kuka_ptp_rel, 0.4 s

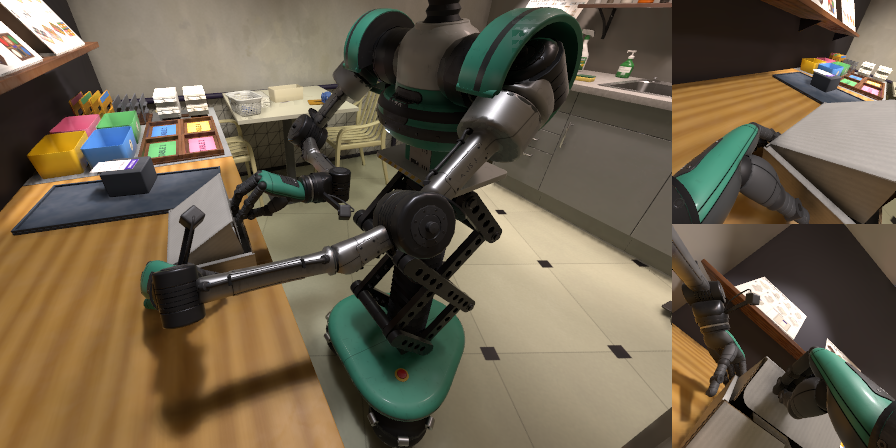R joints 42 24 -82 112 -55 -86 83, 484 14 952, 84 -9 -54, 54 4 84, 0, tips 12 46 121, 22 46 124, 3 51 125, -13 51 122, -28 53 109. L joints 54 12 -23 45 80 -75 -20, 596 57 879, -42 -59 -69, -82 58 0, 96, tips 15 12 123, 20 -106 124, 4 -106 125, -13 -107 122, -28 -104 102. Torso joints 278. Base. Camera 545 564 1291, -37 -74 -57, -90 44 0

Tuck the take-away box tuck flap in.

R: PTP_REL {A1 -1.03, A2 -0.26, A3 -0.87, A4 -1.51, A5 -1.91, A6 0.00, A7 1.66}
R: SET_index({index_x 1.4, index_y 0.5, index_z -0.3})
L: PTP_REL {A1 -0.08, A2 0.04, A3 0.00, A4 0.19, A5 -0.01, A6 0.00, A7 0.09}
